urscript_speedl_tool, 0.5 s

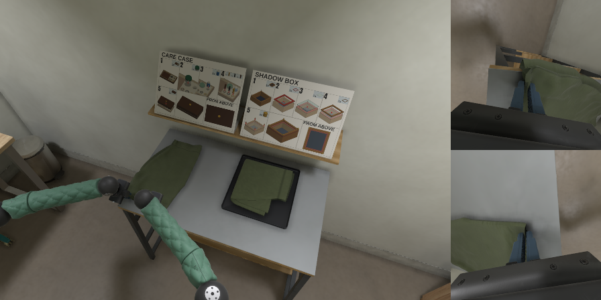R -320 1282 694, 12 94 33, -31 35 -89, 5. L -496 1283 763, 11 94 32, 32 -34 88, 10. Base. Camera 2101, 0 77 64, 100 -1 0

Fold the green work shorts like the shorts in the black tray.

speedl(in_tool([0.001, 0.002, -0.060, 0.08, -0.01, 0.00]), a=5) # right
rq_move(240) # right
speedl(in_tool([0.000, -0.003, -0.060, -0.10, 0.00, 0.00]), a=5) # left
rq_move(243) # left
set_base([0.000, 0.000, 0.000])
